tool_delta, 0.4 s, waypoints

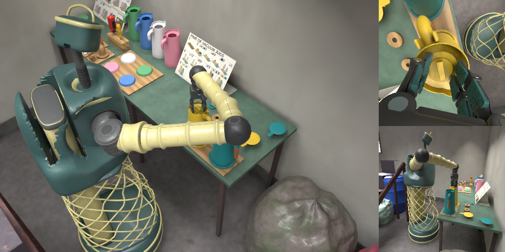R 25 1394 1372, 0 100 0, -99 0 -12, 44. Base. Camera 1665, -1 75 66, 100 1 0

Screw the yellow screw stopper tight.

R499500500500500500456 B500500500
